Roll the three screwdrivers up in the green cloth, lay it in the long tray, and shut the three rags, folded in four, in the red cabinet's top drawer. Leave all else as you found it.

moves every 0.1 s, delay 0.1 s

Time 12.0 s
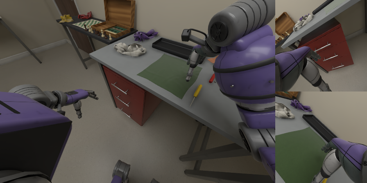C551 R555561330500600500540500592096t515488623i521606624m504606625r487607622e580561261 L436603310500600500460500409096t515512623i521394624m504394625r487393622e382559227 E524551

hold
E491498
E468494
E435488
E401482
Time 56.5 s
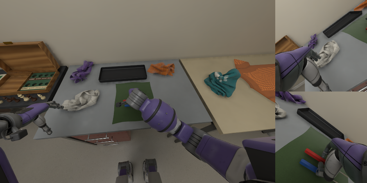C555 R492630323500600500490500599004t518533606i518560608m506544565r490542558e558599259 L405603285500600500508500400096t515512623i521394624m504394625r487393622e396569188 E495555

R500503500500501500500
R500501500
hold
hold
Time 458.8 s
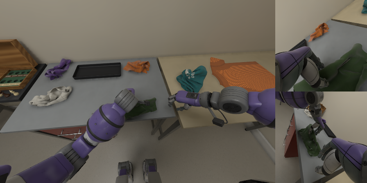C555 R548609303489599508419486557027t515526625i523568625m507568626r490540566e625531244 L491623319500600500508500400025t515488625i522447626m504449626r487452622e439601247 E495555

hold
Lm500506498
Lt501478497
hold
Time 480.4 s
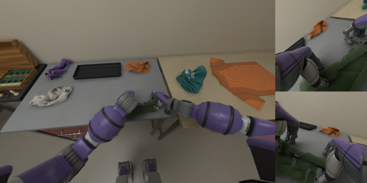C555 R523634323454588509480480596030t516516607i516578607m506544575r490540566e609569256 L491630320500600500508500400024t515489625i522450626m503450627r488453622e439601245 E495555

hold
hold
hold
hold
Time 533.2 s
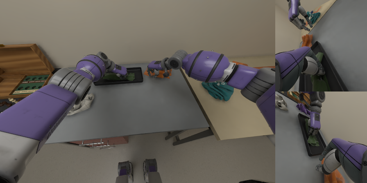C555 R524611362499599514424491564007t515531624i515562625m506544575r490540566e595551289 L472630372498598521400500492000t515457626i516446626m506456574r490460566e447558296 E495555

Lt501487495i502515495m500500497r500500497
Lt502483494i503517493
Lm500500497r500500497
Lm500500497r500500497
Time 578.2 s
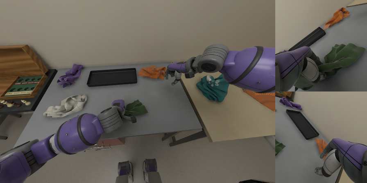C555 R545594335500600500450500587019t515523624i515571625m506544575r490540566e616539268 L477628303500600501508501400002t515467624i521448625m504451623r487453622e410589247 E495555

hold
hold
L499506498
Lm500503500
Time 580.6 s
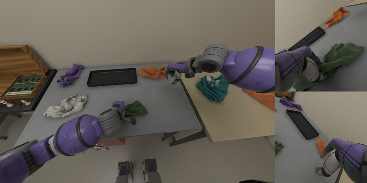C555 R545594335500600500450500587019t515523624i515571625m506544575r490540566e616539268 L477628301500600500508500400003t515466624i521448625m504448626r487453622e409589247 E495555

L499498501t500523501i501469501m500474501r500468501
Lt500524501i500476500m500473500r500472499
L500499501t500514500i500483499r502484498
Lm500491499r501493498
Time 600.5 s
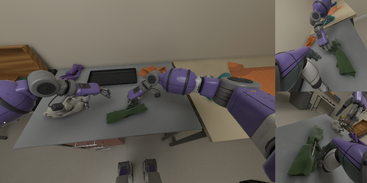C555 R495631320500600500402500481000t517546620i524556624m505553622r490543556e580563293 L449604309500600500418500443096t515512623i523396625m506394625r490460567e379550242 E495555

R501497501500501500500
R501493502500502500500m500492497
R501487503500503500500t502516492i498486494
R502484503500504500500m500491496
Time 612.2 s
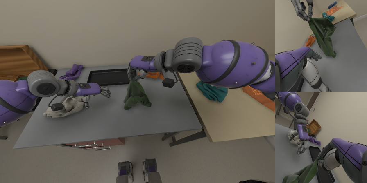C555 R496574320474595516417469547000t517546621i523556626m506551623r490543556e602545285 L449604309500600500418500443096t515512623i523396625m506394625r490460567e379550242 E495555

R496489497501502502500
R496487497502502503500
R495485496502502503500
R495486496502501503500
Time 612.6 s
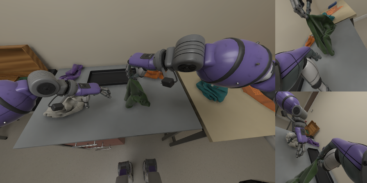C555 R494570319471594518420466549000t517546621i523556626m506551623r490543556e601545286 L449604309500600500418500443096t515512623i523396625m506394625r490460567e379550242 E495555

R494485496502501503500
R495487496502502503500
R496489497501502503500
R497492498501501502500
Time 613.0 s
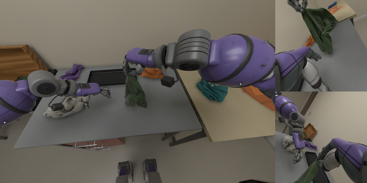C555 R492564318467592521422461550000t517546621i523556626m506551623r490543556e600545287 L449604309500600500418500443096t515512623i523396625m506394625r490460567e379550242 E495555

R498495499
hold
hold
hold
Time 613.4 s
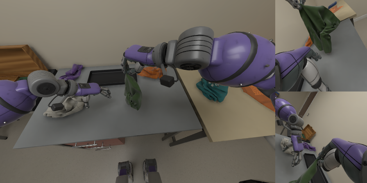C555 R491562317466591522423459550000t517546621i523556626m506551623r490543556e599545287 L449604309500600500418500443096t515512623i523396625m506394625r490460567e379550242 E495555

hold
hold
hold
hold
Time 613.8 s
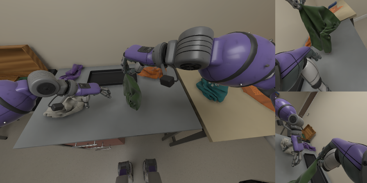C555 R491562317466591522423459550000t517546621i523556626m506551623r490543556e599545287 L449604309500600500418500443096t515512623i523396625m506394625r490460567e379550242 E495555

hold
hold
hold
hold
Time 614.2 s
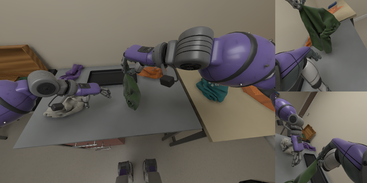C555 R491562317466591522423459550000t517546621i523556626m506551623r490543556e599545287 L449604309500600500418500443096t515512623i523396625m506394625r490460567e379550242 E495555

hold
hold
hold
hold
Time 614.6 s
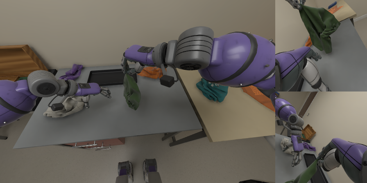C555 R491562317466591522423459550000t517546621i523556626m506551623r490543556e599545287 L449604309500600500418500443096t515512623i523396625m506394625r490460567e379550242 E495555

hold
hold
hold
hold
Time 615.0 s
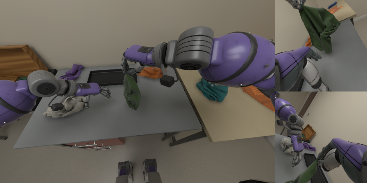C555 R491562317466591522423459550000t517546621i523556626m506551623r490543556e599545287 L449604309500600500418500443096t515512623i523396625m506394625r490460567e379550242 E495555

hold
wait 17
R501497500
R501493500500501501500
R501489500501501502500
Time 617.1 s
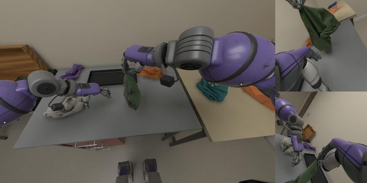C555 R491561317466591522423459550000t517546621i523556626m506551623r490543556e599545287 L449604309500600500418500443096t515512623i523396625m506394625r490460567e379550242 E495555

R502486500501501502500
R502486500501501502500
R502486500502501502500
R501485500502501502500
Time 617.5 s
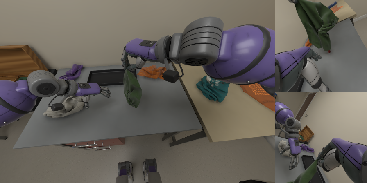C555 R492556317464590524425457550000t517546621i523556626m506551623r490543556e600543287 L449604309500600500418500443096t515512623i523396625m506394625r490460567e379550242 E495555

R501486500501501502500
R501489500
R501492500501501501500
R501495500
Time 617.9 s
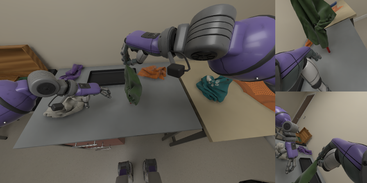C555 R492550317462589526427454551000t517546621i523556626m506551623r490543556e601541287 L449604309500600500418500443096t515512623i523396625m506394625r490460567e379550242 E495555

hold
hold
hold
hold
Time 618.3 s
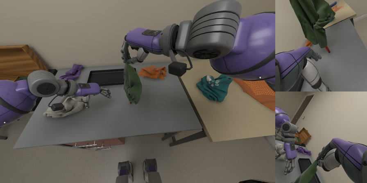C555 R492549317462588527428453551000t517546621i523556626m506551623r490543556e601540287 L449604309500600500418500443096t515512623i523396625m506394625r490460567e379550242 E495555

hold
hold
hold
hold
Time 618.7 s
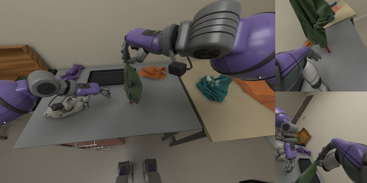C555 R492549317462588527428453551000t517546621i523556626m506551623r490543556e601540287 L449604309500600500418500443096t515512623i523396625m506394625r490460567e379550242 E495555

hold
hold
hold
hold
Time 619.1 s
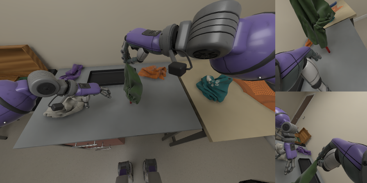C555 R492549317462588527428453551000t517546621i523556626m506551623r490543556e601540287 L449604309500600500418500443096t515512623i523396625m506394625r490460567e379550242 E495555

hold
hold
hold
hold
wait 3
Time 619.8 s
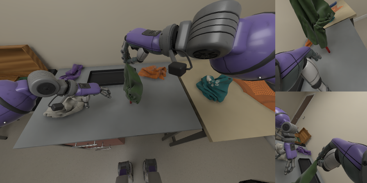C555 R492549317462588527428453551000t517546621i523556626m506551623r490543556e601540287 L449604309500600500418500443096t515512623i523396625m506394625r490460567e379550242 E495555

R495501501e497498504 L493498497
R490502502 L486496495500499500500
R485503503500499500500 L479495493
R482504503 L475494491500499500500
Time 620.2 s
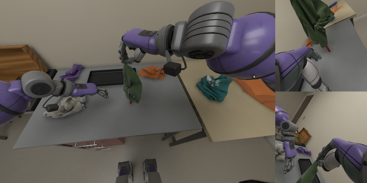C555 R490550318462588527428453551000t517546621i523556626m506551623r490543556e599540289 L445603308500600500418500442096t515512623i523396625m506394625r490460567e378547240 E495555

R481505503500498500500 L473493491500498500500
R481505503 L474493491
R481506503 L474493491500499500500
R481506503500499500500 L474494491500499500500
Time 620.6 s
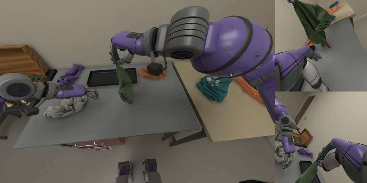C555 R481552319461588526426453549000t517546621i523556626m506551623r490543556e592543294 L434600304500600500419500441096t515512623i523396625m506394625r490460567e374538231 E495555

R482506503500498500500 L474494491500498500500
R482507504500498500500 L474493491500498500500
R482508503500498500500 L474493491500498500500
R481507502 L475494492500498500500
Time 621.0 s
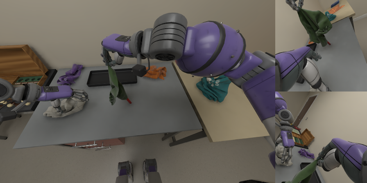C555 R474555321461589525425454547000t517546621i523556626m506551623r490543556e584545298 L423597300500600500421500439096t515512623i523396625m506394625r490460567e373528224 E495555

R481507503501498501500 L475494491499498500500
R481507503 L476494492499498500500
R482506503500498500500e484501506 L479495493
R481504503e484499506 L481496494500499500500
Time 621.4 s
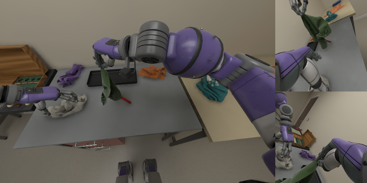C555 R465558322460588524424453545000t517546621i523556626m506551623r490543556e577548301 L413595296500600500423500437096t515512623i523396625m506394625r490460567e374520218 E495555

R481502503500498500500e483500506 L481496494
R481503503e483502505 L482497495
R481503503500499501500 L483497495
R480501503500499501500 L484497495
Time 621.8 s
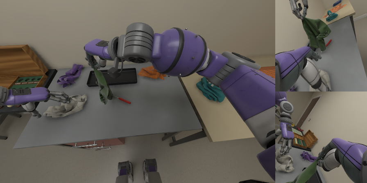C555 R457560323459588523423453543000t517546621i523556626m506551623r490543556e570548303 L405593294500600500423500436096t515512623i523396625m506394625r490460567e374517215 E495555

R481502503500498500500 L486498496
R480502503 L486497497
R480501503500499500500 L487498497
R481501503500499500500 L488499497
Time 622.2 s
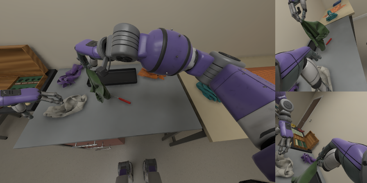C555 R449560325459588522422453542000t517546621i523556626m506551623r490543556e562549305 L399592293500600500423500436096t515512623i523396625m506394625r490460567e375515213 E495555

R485500503 L491499498
R489500502500499501500 L495499499
R494500501 L497500500
hold
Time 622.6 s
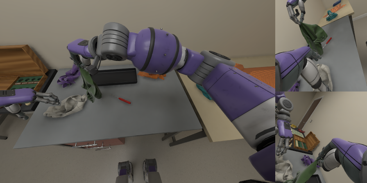C555 R443560326458588521422453541000t517546621i523556626m506551623r490543556e555549306 L395592292500600500423500436096t515512623i523396625m506394625r490460567e375514212 E495555

hold
hold
hold
hold
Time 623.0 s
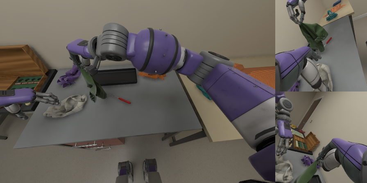C555 R443561326458588521422453541000t517546621i523556626m506551623r490543556e555549306 L395592292500600500423500436096t515512623i523396625m506394625r490460567e375514212 E495555

R501500500
hold
hold
hold
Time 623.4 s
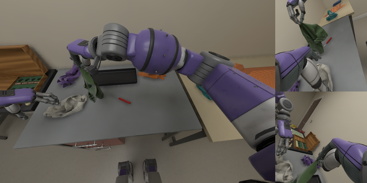C555 R443561326458588521422453541000t517546621i523556626m506551623r490543556e555549306 L395592292500600500423500436096t515512623i523396625m506394625r490460567e375514212 E495555

hold
hold
hold
hold
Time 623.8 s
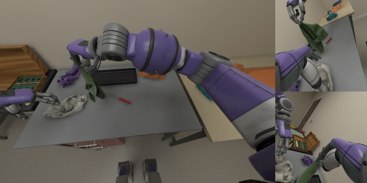C555 R443561326458588521422453541000t517546621i523556626m506551623r490543556e555549306 L395592292500600500423500436096t515512623i523396625m506394625r490460567e375514212 E495555

hold
hold
hold
hold
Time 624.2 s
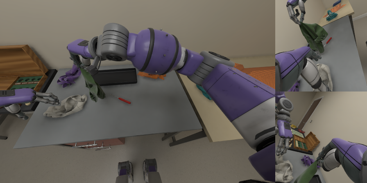C555 R443561326458588521422453541000t517546621i523556626m506551623r490543556e555549306 L395592292500600500423500436096t515512623i523396625m506394625r490460567e375514212 E495555

hold
hold
hold
hold
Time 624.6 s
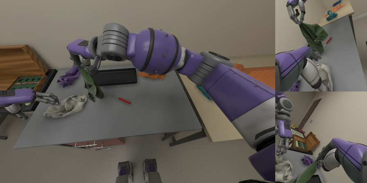C555 R443561326458588521422453541000t517546621i523556626m506551623r490543556e555549306 L395592292500600500423500436096t515512623i523396625m506394625r490460567e375514212 E495555

hold
hold
hold
hold
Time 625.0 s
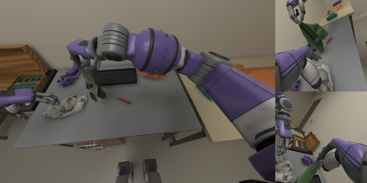C555 R443561326458588521422453541000t517546621i523556626m506551623r490543556e555549306 L395592292500600500423500436096t515512623i523396625m506394625r490460567e375514212 E495555

hold
hold
hold
hold
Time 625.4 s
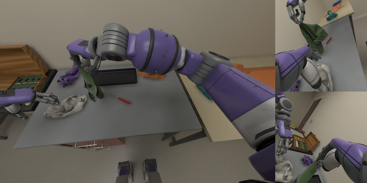C555 R443561326458588521422453541000t517546621i523556626m506551623r490543556e555549306 L395592292500600500423500436096t515512623i523396625m506394625r490460567e375514212 E495555

hold
hold
hold
hold
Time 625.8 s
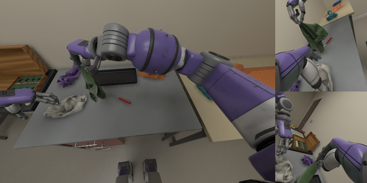C555 R443561326458588521422453541000t517546621i523556626m506551623r490543556e555549306 L395592292500600500423500436096t515512623i523396625m506394625r490460567e375514212 E495555

hold
hold
hold
hold
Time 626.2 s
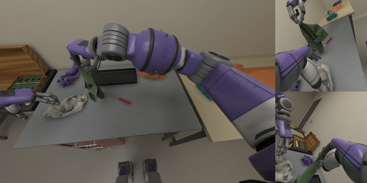C555 R443561326458588521422453541000t517546621i523556626m506551623r490543556e555549306 L395592292500600500423500436096t515512623i523396625m506394625r490460567e375514212 E495555

hold
hold
hold
hold
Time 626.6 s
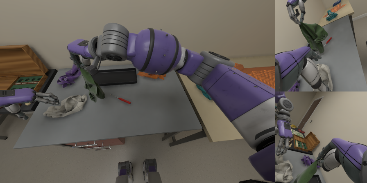C555 R443561326458588521422453541000t517546621i523556626m506551623r490543556e555549306 L395592292500600500423500436096t515512623i523396625m506394625r490460567e375514212 E495555

hold
hold
hold
hold
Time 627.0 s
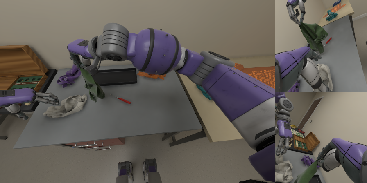C555 R443561326458588521422453541000t517546621i523556626m506551623r490543556e555549306 L395592292500600500423500436096t515512623i523396625m506394625r490460567e375514212 E495555

hold
hold
hold
hold
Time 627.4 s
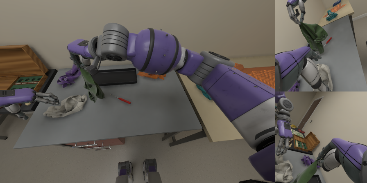C555 R443561326458588521422453541000t517546621i523556626m506551623r490543556e555549306 L395592292500600500423500436096t515512623i523396625m506394625r490460567e375514212 E495555

hold
hold
hold
hold
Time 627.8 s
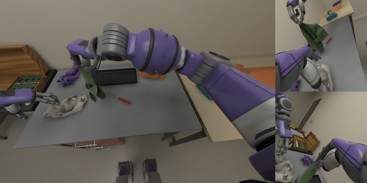C555 R443561326458588521422453541000t517546621i523556626m506551623r490543556e555549306 L395592292500600500423500436096t515512623i523396625m506394625r490460567e375514212 E495555

hold
hold
hold
hold
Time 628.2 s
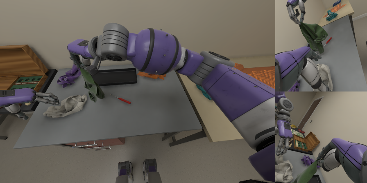C555 R443561326458588521422453541000t517546621i523556626m506551623r490543556e555549306 L395592292500600500423500436096t515512623i523396625m506394625r490460567e375514212 E495555

hold
hold
hold
hold
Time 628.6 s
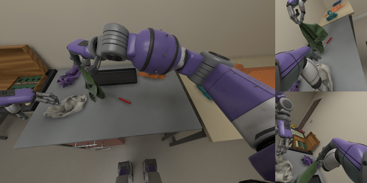C555 R443561326458588521422453541000t517546621i523556626m506551623r490543556e555549306 L395592292500600500423500436096t515512623i523396625m506394625r490460567e375514212 E495555

hold
hold
hold
hold
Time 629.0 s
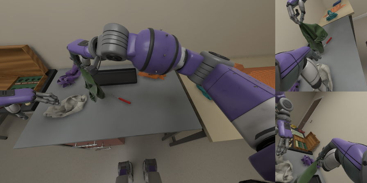C555 R443561326458588521422453541000t517546621i523556626m506551623r490543556e555549306 L395592292500600500423500436096t515512623i523396625m506394625r490460567e375514212 E495555

hold
hold
hold
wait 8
R502499508500500499500 L501500501t500494502i500501501m500502500
